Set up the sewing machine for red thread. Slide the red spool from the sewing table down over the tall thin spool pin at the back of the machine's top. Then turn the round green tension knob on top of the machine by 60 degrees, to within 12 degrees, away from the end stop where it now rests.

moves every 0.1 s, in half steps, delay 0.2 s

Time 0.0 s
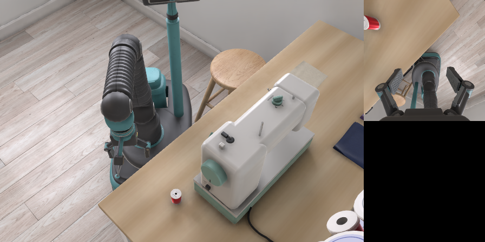C552 R451740407500600500400500500096e445714498

hold
R503502497496496499500
R508504494489492495500
R515506489482486491500
R520510487476480488500
R522512485472478487500
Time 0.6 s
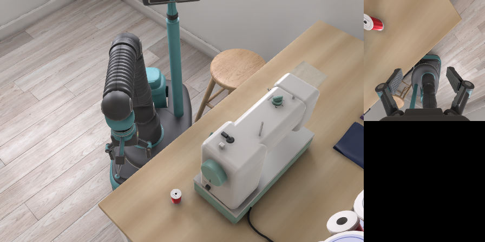C552 R453741406503600493400503494096e444714502

R522510485472478487500
R523510483472476487500
R523512483470476486500
R522510485470478486500
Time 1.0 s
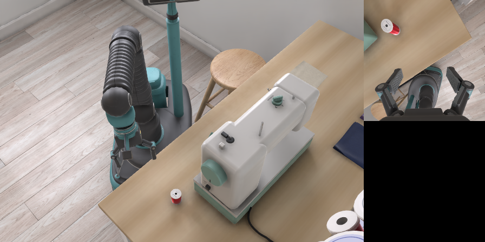C552 R458744403516596475403509476096e444713510

R522510485472478487500
R523510483472478487500
R525510484470478486500
R524510486470476486500
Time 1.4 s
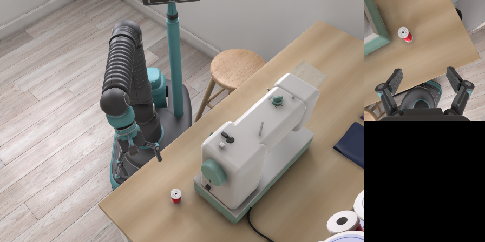C552 R462746399528588462409511460096e443713516

R522510485472476487500
R522510485472478487500
R522510485472478487500
R522510485472478487500
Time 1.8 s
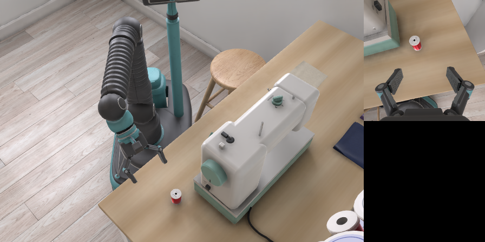C552 R467748396544575451419510443096e443713521

R524510486472476487500
R521508489474480489500
R515506489480484491500
R510504494487490495500
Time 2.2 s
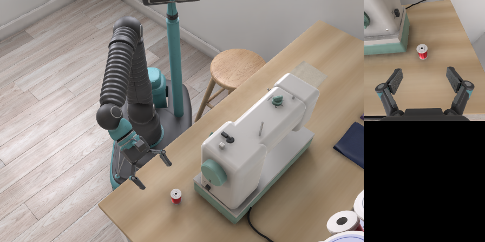C552 R472750393559560446430504429096e444713521

R505502497
R502500500498498500500
R500500500
hold
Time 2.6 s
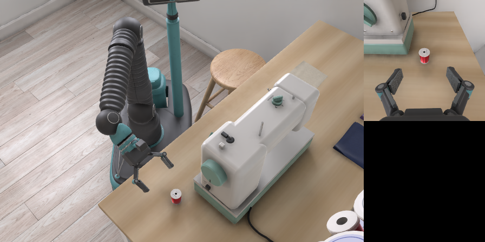C552 R474751392564553445435500424096e444713520

hold
R511506490502500500460
R524512477503500503460
R540518465503500503460
R548520457501500502460
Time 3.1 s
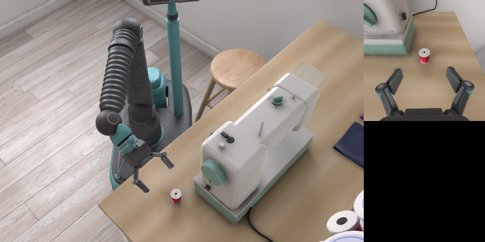C552 R475751391564553445435500424096e444713519

R543520461501500502467
R532514473
R516506487
hold
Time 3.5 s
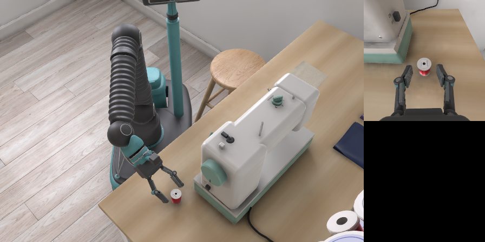C552 R484756383563556446435500424056e444713510

hold
R500500500500500500469
hold
hold
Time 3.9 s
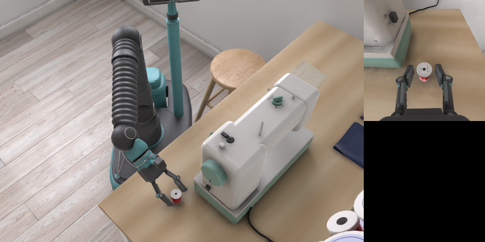C552 R486756381563556446435500424048e444713508

hold
hold
hold
R500494500
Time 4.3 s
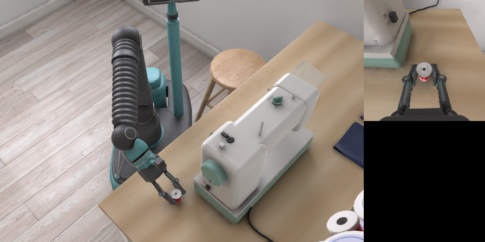C552 R486756381563556446435500424031e444713508

R500482500e500484500
R500466500e500466500
R500452500e500456500
R500446500e500456502
R500452502e500458502
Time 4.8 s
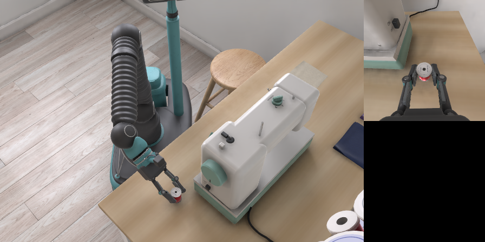C552 R486752381563556446435500424031e444710508

R500460500e500458500
R500464500e500458500
R500470500e500458498
R500484500e500474498
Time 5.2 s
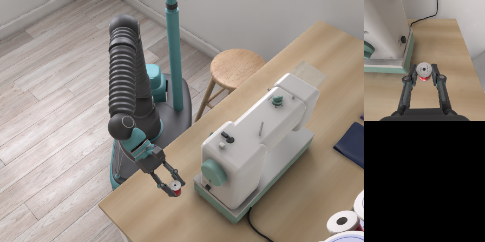C552 R486742381563556446435500424031e444701509

hold
hold
hold
hold
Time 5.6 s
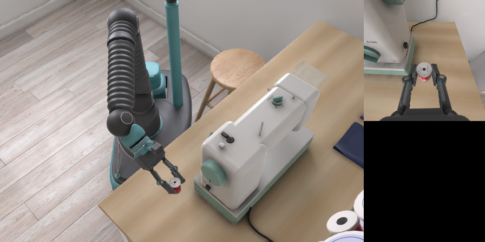C552 R486738381563556446435500424031e444695508

R499484506
R499468512500498500500
R501442521500496500500
R505422528500494498500
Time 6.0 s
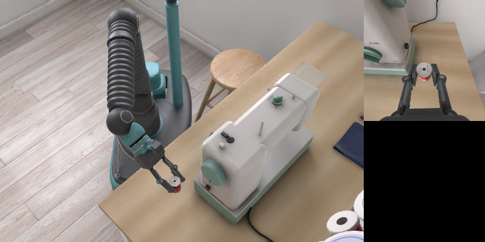C552 R486735382563556446435500424031e444695510

R506406534500494498500
R508402535500494500500
R514400533500492500500
R521400532500492500500
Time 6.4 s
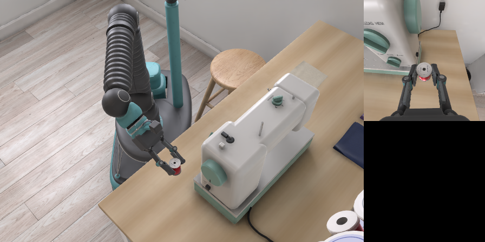C552 R487719388565556449438500422031e443695513

R526402527500492500500
R531402524500490500500
R543406519500490498500
R554410514499490498500
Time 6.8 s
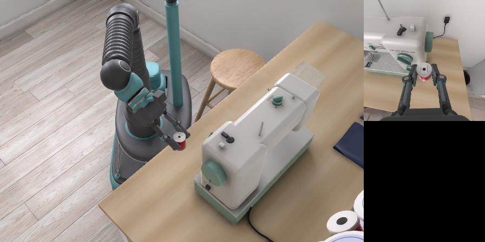C552 R492695395568557453443500418031e444695513

R567420505499488498500
R575430497500488498500
R586444485500488498500
R594458479499488498500
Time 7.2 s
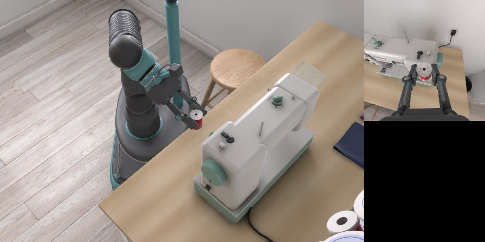C552 R506678397571556459450500414031e446696501

R596474473499490498500
R588486471500492498500
R567494474500492500500
R542498482
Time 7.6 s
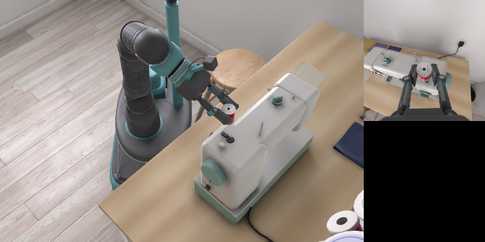C552 R523671393574556463455500411031e453699486

R520498493
hold
hold
hold
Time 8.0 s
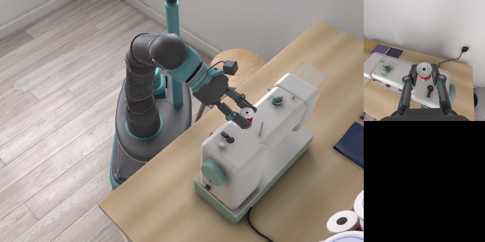C552 R531671389575556465458500409031e460704474

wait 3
R508500502
R522502504
R537502508
R547502510
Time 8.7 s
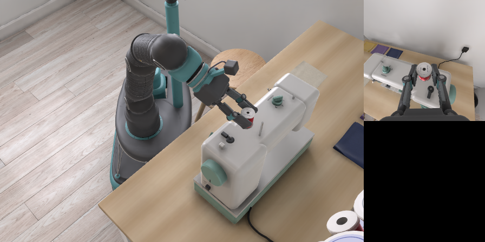C552 R533671390575556465458500409031e461705474

R541502509
R528502505
R514504503
R503506503
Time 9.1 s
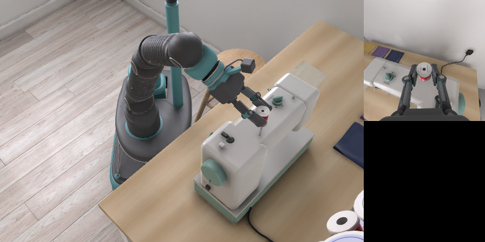C552 R541672391575556465458500409031e465706473

R500510500
R498514500
R500520500
R500524498
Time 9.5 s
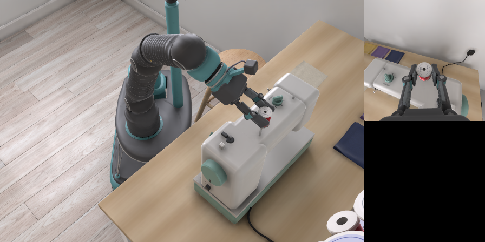C552 R542674392575556465458500409031e464704476

R500532500
R500538500
R500538498
R500534498
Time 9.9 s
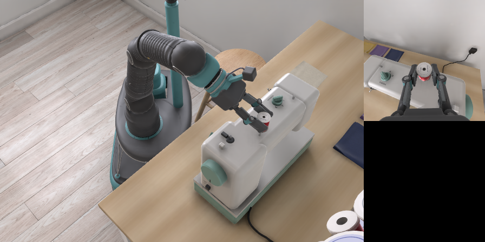C552 R542680392575556465458500409031e461701483

R500528498500500500500
R500522498
hold
hold
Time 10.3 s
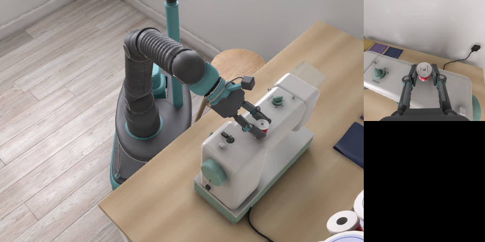C552 R542686392575556465458500409031e459700486

hold
R500500500500500500516
hold
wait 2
R500500500
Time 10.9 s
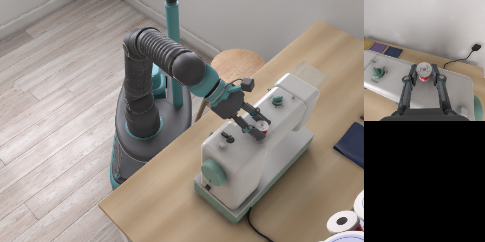C552 R542687392575556465458500409037e458700487

hold
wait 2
R486488505500498500500
R472476513500494500500
R456460526500486498500
